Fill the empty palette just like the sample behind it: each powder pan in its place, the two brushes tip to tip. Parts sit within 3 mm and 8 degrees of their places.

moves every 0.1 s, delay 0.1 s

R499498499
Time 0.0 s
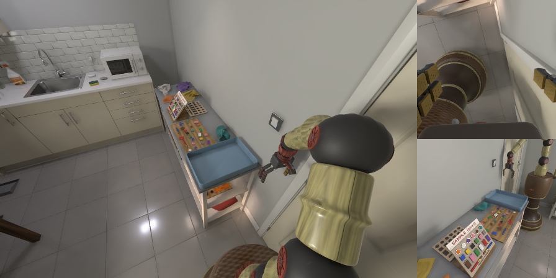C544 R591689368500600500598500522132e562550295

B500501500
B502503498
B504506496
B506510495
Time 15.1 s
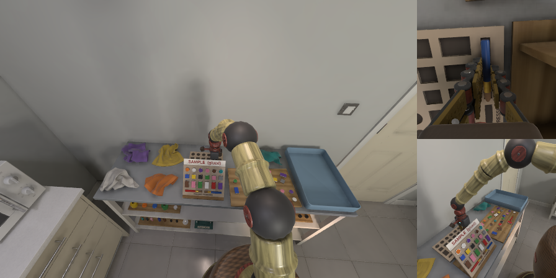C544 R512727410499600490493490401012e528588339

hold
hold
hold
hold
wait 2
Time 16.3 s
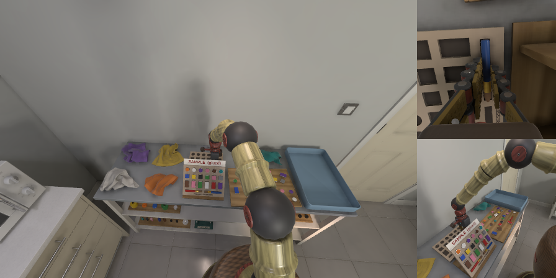C544 R512727410499600490493490401012e528588339

R501499499500500500500
hold
hold
R501498499
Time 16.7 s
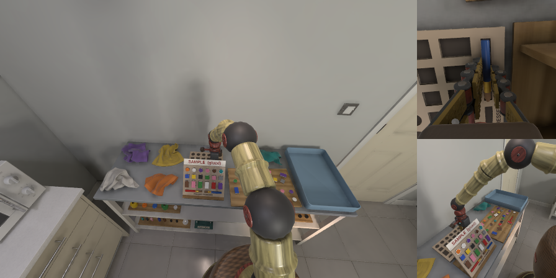C544 R512727410500600490494490401014e528588339

hold
hold
hold
hold
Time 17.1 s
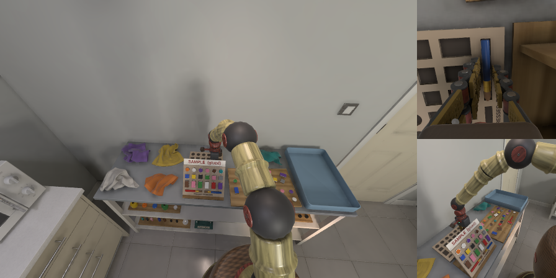C544 R512727410500600490494490401018e528588339

R501488499
R503478500
R514477506
R528485509
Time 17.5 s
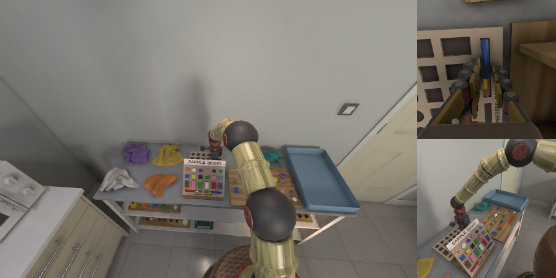C544 R513722411500600491494491401018e530585337

R543491508501499500500
R553493504503499500500
R557493494504499500500
R556493485504499500500
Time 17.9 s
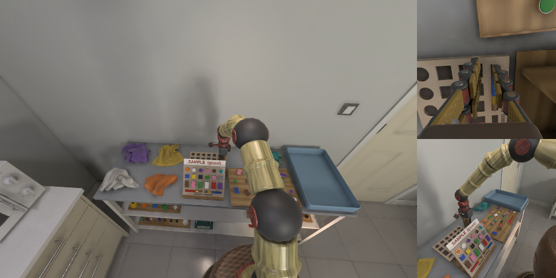C544 R531719413500600493495493400018e540581336

R554494478504499499500
R552495475504499499500
R550496471
R548497468502500499500
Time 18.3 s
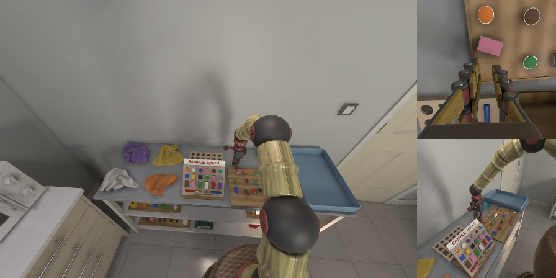C544 R553717405500600499496499400018e551574329

R546497466
R545498464500499499500
R544498462
R543499461
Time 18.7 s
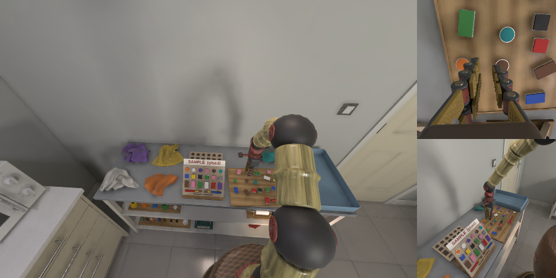C544 R573717391500600501497501400018e560568321

R542499460499499499500
R541499459
R540501458
R539501459500499499500
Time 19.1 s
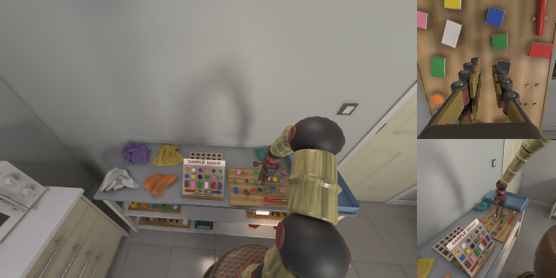C544 R591717374500600500498500400018e569565312

R536502460
R533503463
R525504470
R518503480
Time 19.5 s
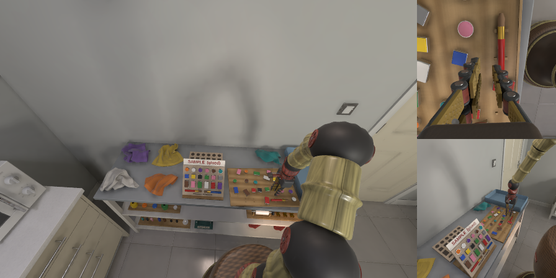C544 R605719359500600501499501400018e576563306

R508502489
R502500496499499500500
hold
hold
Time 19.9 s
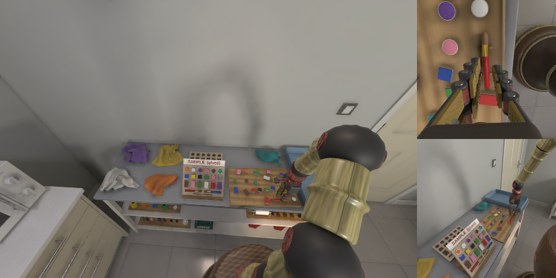C544 R609720355500600500500500400018e578564305

hold
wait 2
R498498499
hold
hold
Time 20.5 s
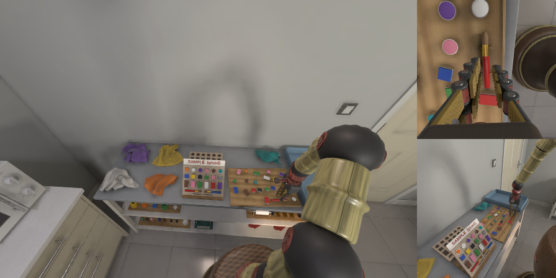C544 R608720355500600500500500400018e578564305

hold
R500511498
R501523498
R501523499
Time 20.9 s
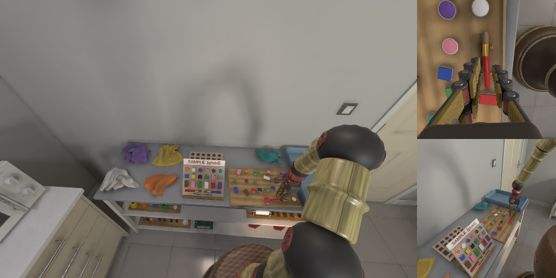C544 R609723355500600500500500400018e580567308

R500512500
hold
R499500497
hold
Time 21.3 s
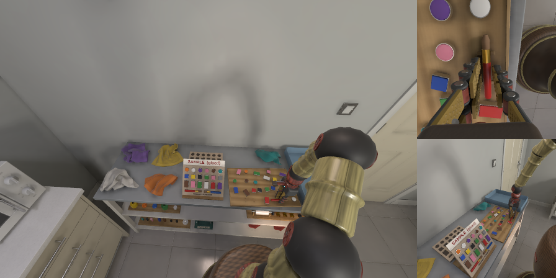C544 R609728355500600500500500400018e580569309

hold
R499500498500500500490
hold
hold
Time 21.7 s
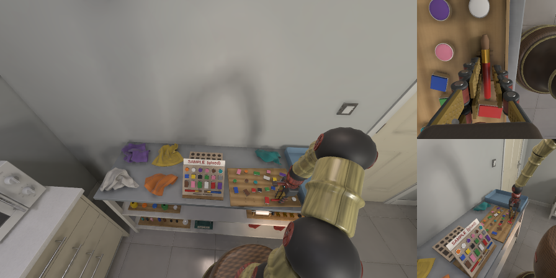C544 R609728355500600501499501400018e581569309

hold
hold
hold
hold
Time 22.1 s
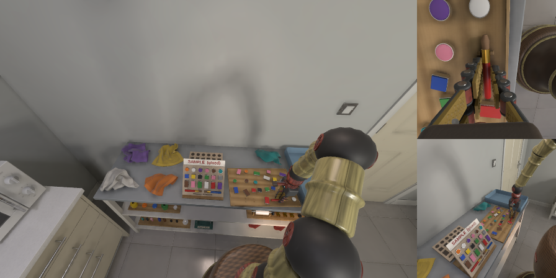C544 R609728355500600500499500400012e581569309

hold
hold
hold
R499488498
R497477500
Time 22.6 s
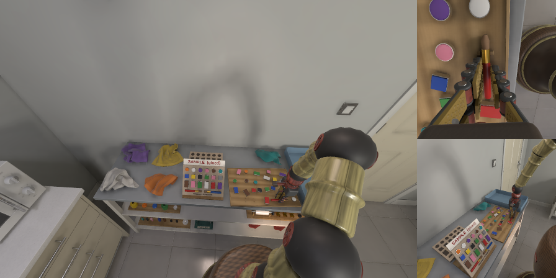C544 R609727355500600500499500400011e580568308

R491477510
R482486520
R472493533
R466494541500501500500
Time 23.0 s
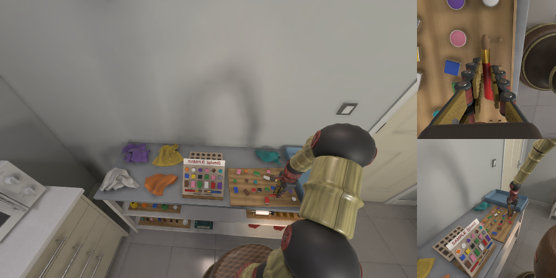C544 R602721364500600500499500400011e574566310

R462494542
R461494540
R460495539
R459496539501501501500
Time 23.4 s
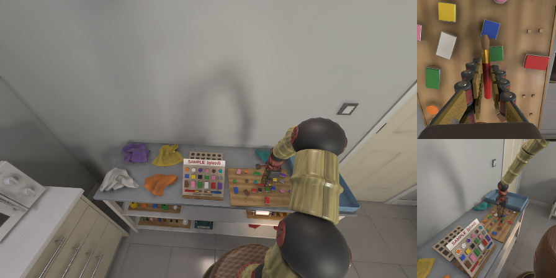C544 R587719381501600499499499400011e566568318

R458497538
R457497536
R455497535501501500500
R454497532
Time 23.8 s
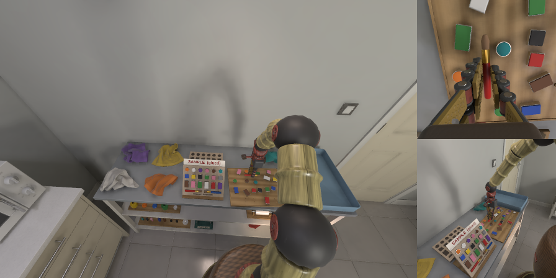C544 R569719396501600499497499400012e557572326

R453497530
R452498528499500501500
R450499526498501501500
R448499524497501501500
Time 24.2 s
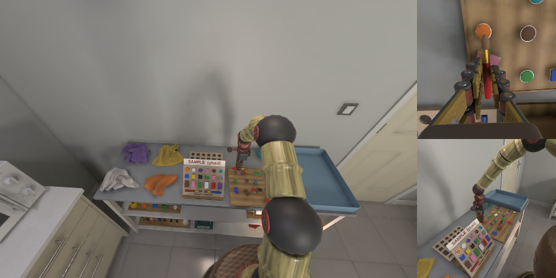C544 R552718407501600498497498400011e549576331

R447499520497501501500
R446499516497501501500
R446500512497500501500
R445500509497500501500
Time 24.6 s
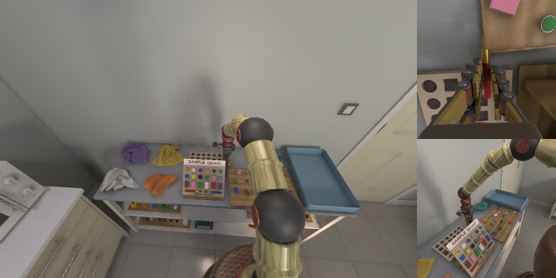C544 R526719416501600492495492400011e535585339

R444500506
R444501502500501501500
R445501497
R446502492
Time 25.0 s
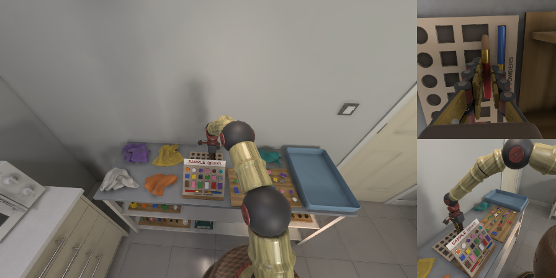C544 R503720417500600490495490401011e523589340

R449502490500501501500
R454503488
R465504489
R476503491
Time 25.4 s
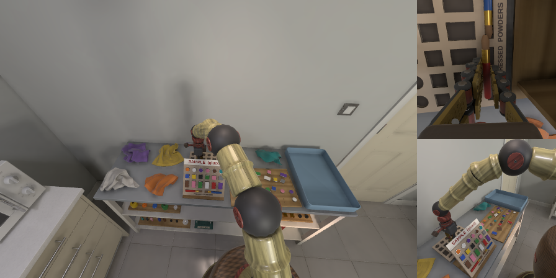C544 R485722414500600490494490401011e515591339

R489501495
R498499498
hold
hold
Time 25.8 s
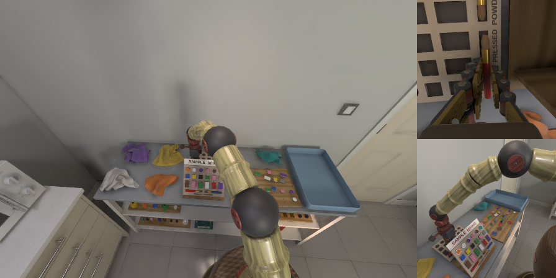C544 R481723412500600490494490401011e512592338

hold
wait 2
R502498499
hold
hold
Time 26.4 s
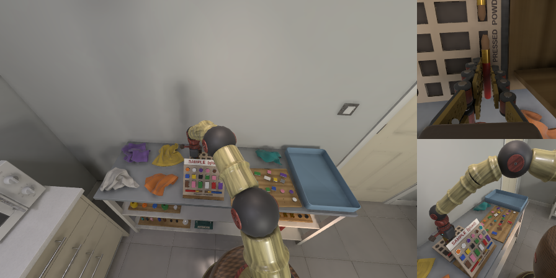C544 R481723412500600490494490401011e512592338

hold
R502503500
R502509500
R502511499
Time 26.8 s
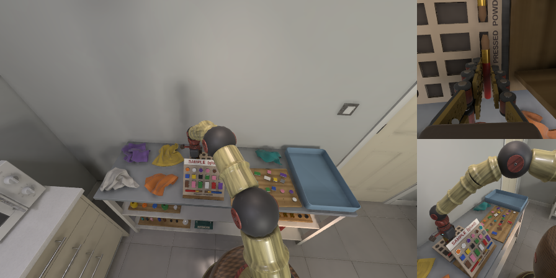C544 R481725413500600490494490401012e512594339

R501508499501501500500
R501503499
hold
R501498499
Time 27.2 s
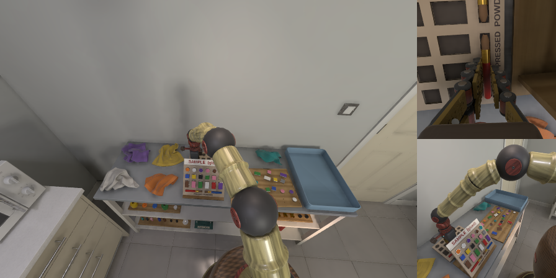C544 R481727412500600491493491401012e512595340

hold
R501498500500500500510
R501498499500500500506
hold
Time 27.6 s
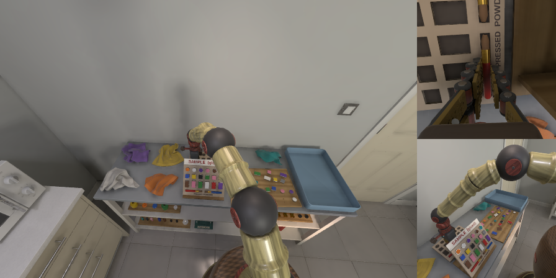C544 R481727412500600491493491401012e512595340

hold
hold
hold
hold
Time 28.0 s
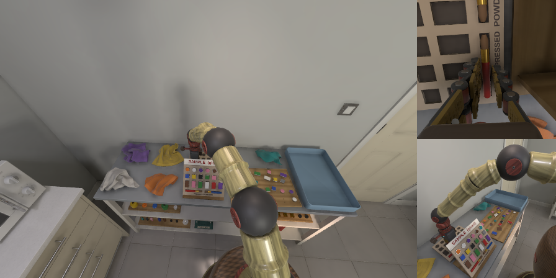C544 R481727413500600491493491401017e512595340

hold
R501488499500500500517
R503478500
R513477505500501500500
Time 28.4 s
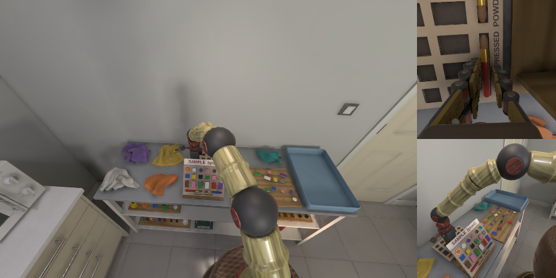C544 R481725412500600491493491401018e512594339

R528486507500503500500
R542492508500505500500
R551493507500506500500
R556494502499506499500
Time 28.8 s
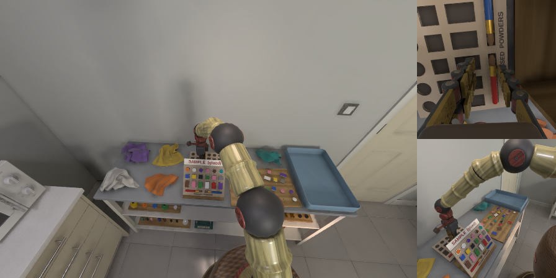C544 R496719416499600491487491401034e521589339

R556493498500506499500
R556495494500506499500
R555495493500506499500
R555496492501506499500
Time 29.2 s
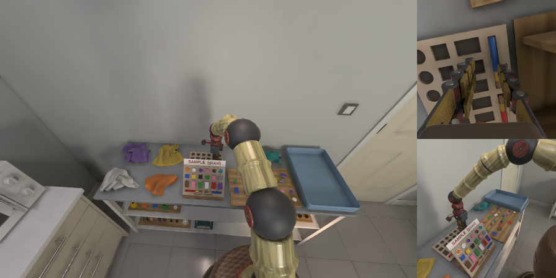C544 R519718415499600491478491403035e532584338

R555496491503506499500
R555497489504506498500
R555496489504506498500
R554497488504505499500
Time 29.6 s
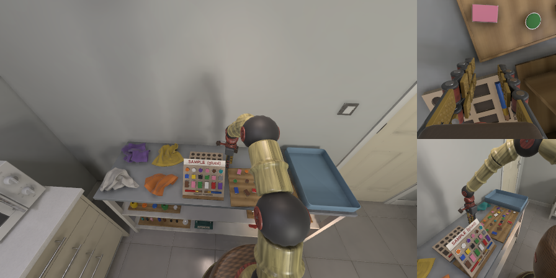C544 R539717411500600495471495405034e541579335

R554498487504505499500
R554498486503506499500
R553498485501506499500
R553498485500506499500
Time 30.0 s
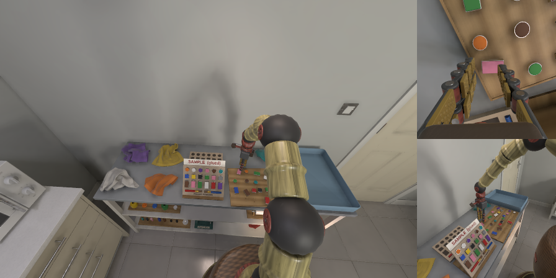C544 R564717406500600500462500408034e555575330

R553499484500506499500
R553499484500506499500
R552498483500506499500
R552499483500506499500
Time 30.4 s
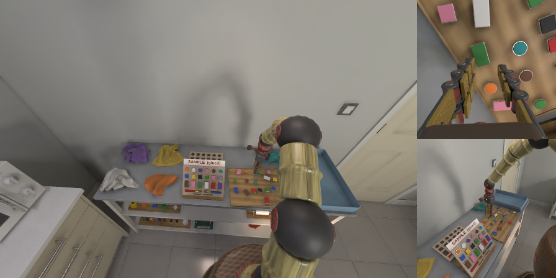C544 R584717400500600500455500411034e563574327

R552500483500506499500
R551501482500506499500
R551501482500506499500
R548501483500506499500
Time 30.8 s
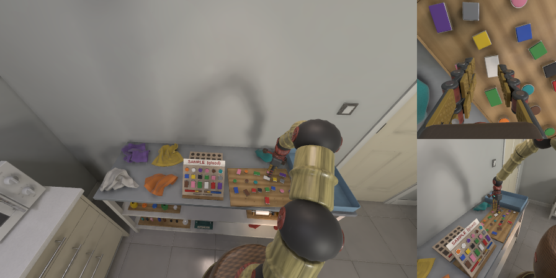C544 R606718393500600500447500415034e575575324

R544502485500505499500
R534503487500504499500
R523503491500503499500
R511500496
